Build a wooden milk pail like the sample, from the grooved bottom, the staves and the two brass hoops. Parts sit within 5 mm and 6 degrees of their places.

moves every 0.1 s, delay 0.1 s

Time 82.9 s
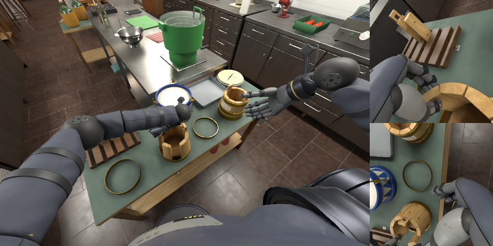C553 R555588338413545519548583527096t515488623i521606624m504606625r487607622l472604602e631573262 L469646342494600499599506486012t515467624i524440625m505440625r490457556l478458551e432577298 E486553

hold
Lt501482494i498509497m500510495
Lt500492498i499504499m500505498
Lt500501500i500499500m500499500
Lt500502500i500498500m500498500
Lt500503500i500497500m500497500
Lt500503500i500496500m500496500
Lt500505500i500494500m500494500r500501504l500501503
Li500496500r500501503
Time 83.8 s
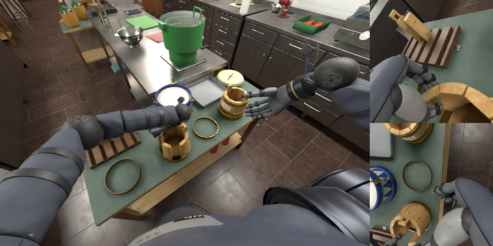C553 R555588338413545519548583527096t515488623i521606624m504606625r487607622l472604602e631573262 L469646342494600499599506486022t514472625i524435625m506435625r490457556l478459551e432577298 E486553

Lr500502507l501502506
Li500499500m501499500r500501504l500501504
Lr500500504l500500502
Lr500500502l500500502
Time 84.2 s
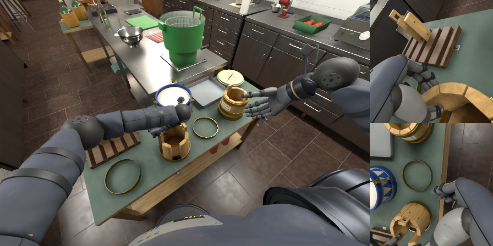C553 R555588338413545519548583527096t515488623i521606624m504606625r487607622l472604602e631573262 L469646342494600499599506486028t514475624i524432625m506432625r490459562l478460557e432577298 E486553

L500499500r500500502
L500493500r500500502
L499486500r500500502l500500502
L494480500500499500500
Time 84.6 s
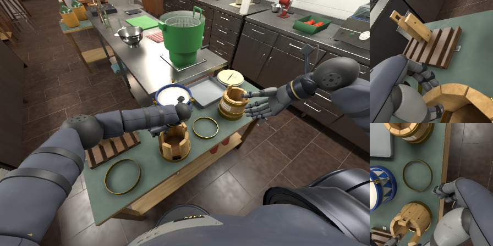C553 R555588338413545519548583527096t515488623i521606624m504606625r487607622l472604602e631573262 L469643342494600499599506486028t514475624i524432625m507432625r490459565l478461558e431576299 E486553

L487478499500497500500r500501501l501500501e486484502
L471482500501493499500e474478500
L454490501501490498500e464484495
L442494501500487498500e458491489
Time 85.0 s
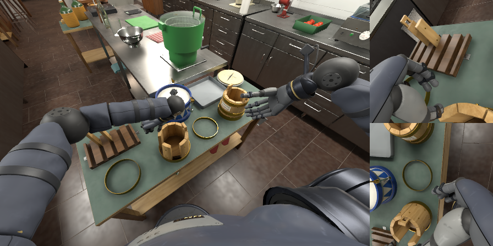C553 R555588338412544519548583527096t515488623i521606624m504606625r487607622l472604602e631573262 L457636342495600500600505495028t514475624i524432625m507432625r490460566l479461559e420569298 E486553

L437493501500486498500e456485486
L435493501501486497500e458481485
L436492501501486497500e460485482
L437492500501486498500e464491480
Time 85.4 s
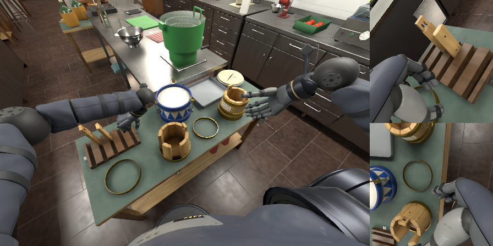C553 R555588338413545519548583527096t515488623i521606624m504606625r487607622l472604602e631573262 L430633343499600501599501516028t514475624i524432625m507432625r490460566l479461559e402563291 E486553

L437493500500486498500e468495479
L436493501501486498500e472494480
L435493501501486498500e476493482
L436492501501486498500
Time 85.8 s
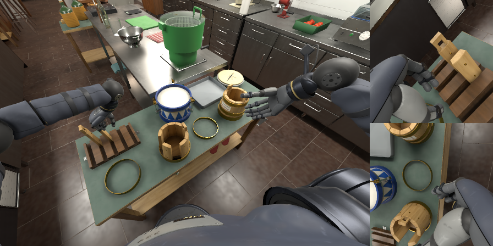C553 R555588338413545519548583527096t515488623i521606624m504606625r487607622l472604602e632573262 L402630343502600502593497536028t514475624i524432625m507432625r490460566l479461559e390560283 E486553

L437493501501486498500
L443495501501487498500
L450498500501489498500
L466507500500492499500
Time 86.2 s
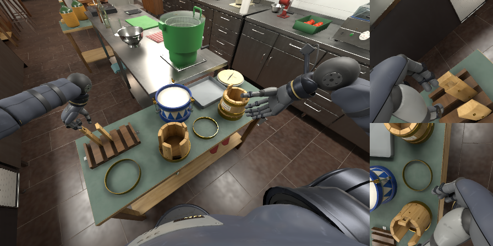C553 R555588338413545519548583527096t515488623i521606624m504606625r487607622l472604602e632573262 L377628343506600504584493553028t514475624i524432625m507432625r490460566l479461559e385559278 E486553

L482518500500496500500
L495522501e505507503
L499518500
L501510500
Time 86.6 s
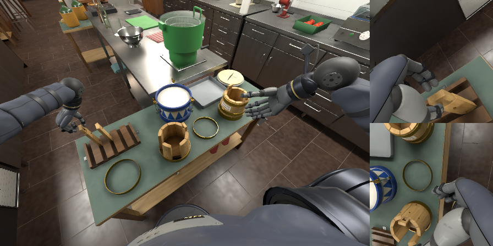C553 R555588338413545519548583527096t515488623i521606624m504606625r487607622l472604602e631573262 L372635343506600504582493556028t514475624i524432625m507432625r490460566l479461559e386562279 E486553

hold
L500500500
hold
Lt501497500i500502500m500503500
Lt501494500i500504500m500505500
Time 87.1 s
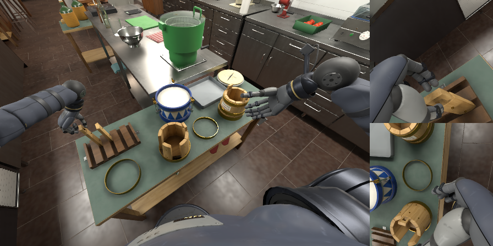C553 R555588338413545519548583527096t515488623i521606624m504606625r487607622l472604602e631573262 L373636343506600504582493556028t514475624i524432625m507432625r490460566l479461559e386563279 E486553

Li500504500m500505500
Lt500495500i500504500m500505500
Lt500495500i500504500m500505500
Li500505500m500505500
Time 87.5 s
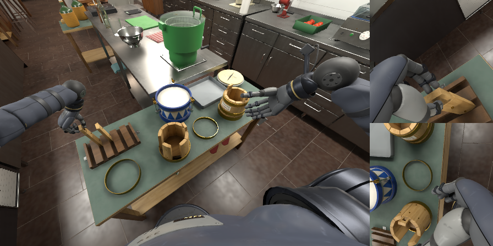C553 R555588338413545519548583527096t515488623i521606624m504606625r487607622l472604602e631573262 L373636343506600504582493556016t515468625i524437625m507438625r490460566l479461559e386563279 E486553

Lt500495500i500505500m500506500
Lt500497500i500505500m500503500
Lt500500499i500505500m500500499
L500500500500499500500t500496499i500501500m500503499
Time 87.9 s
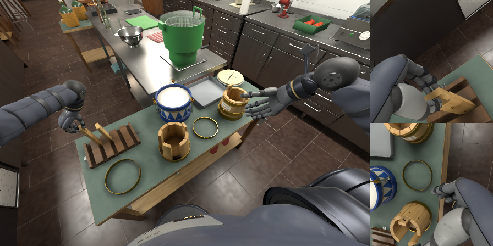C553 R555588338413545519548583527096t515488623i521606624m504606625r487607622l472604602e631573262 L373636343506600504582493556010t515466625i524442626m507442626r490460566l479461559e386563279 E486553

Lt501486496i499504498m499507497r500500498l500500499
Lt502478493i498507497m499511496r500500497l500500497
Lt503475490i498510496m499512494
L500494500r500500497l501500497
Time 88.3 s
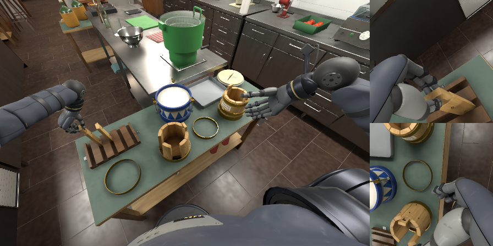C553 R555588338413545519548583527096t515488623i521606624m504606625r487607622l472604602e631573262 L373636344506600504582493557007t515464625i524442625m506443626r490460564l479460558e387563279 E486553

L500486500t502477491i498511496m499512494r500500497
L500471500l501499498
L500457499r500500497l500500498
L500446499
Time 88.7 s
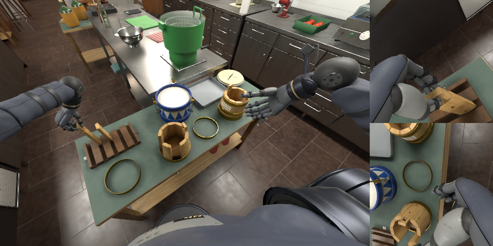C553 R555588338413545519548583527096t515488623i521606624m504606625r487607622l472604602e632573262 L373628343506600504582493557007t516464624i523442625m507443626r491460561l479460555e384558278 E486553

L501440499500501500500r500500497l500500498e493470495
L505439499500505500500e495466496
L511442499500510500500e496460493
L521456497500520500500r499499499l500499499e495461490
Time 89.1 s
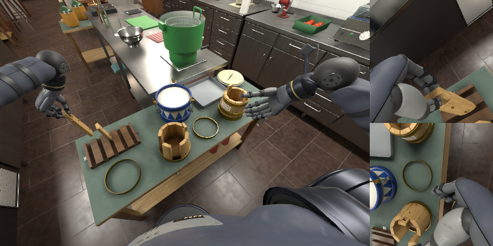C553 R555588338413545519548583527096t515488623i521606624m504606625r487607622l472604602e632573262 L374602343506600504585493553007t516464624i523442625m507443626r491460558l479460553e382543275 E486553

L531472495500530500500e492473486
L537491494499536500500e490489484
L539503495500539500500r500499499l500499499e490497486
L540511495500540500500e490500486
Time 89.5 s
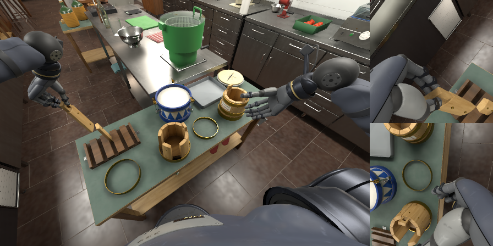C553 R555588338413544519548583527096t515488623i521606624m504606625r487607622l472604602e631573262 L388593341506600501599494510007t516464624i523442625m507443626r490459557l478459552e378536269 E486553

L540514495500540500500
L541515494499539500500t501477491r500498499
L541515494499539499500
L541516494500539499500
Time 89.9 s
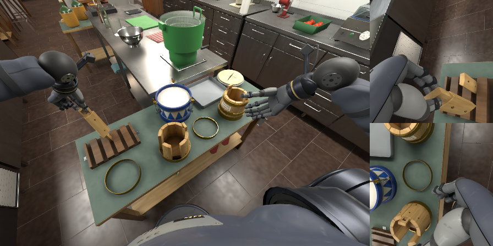C553 R555588338413545519548583527096t515488623i521606624m504606625r487607622l472604602e631573262 L405599339505600496588494452007t515464624i523442625m507443626r490458556l478458551e375538265 E486553

L540516494500540499500
L540515495500540500500
L540515495500539500500
L541515494500539499500e499507500
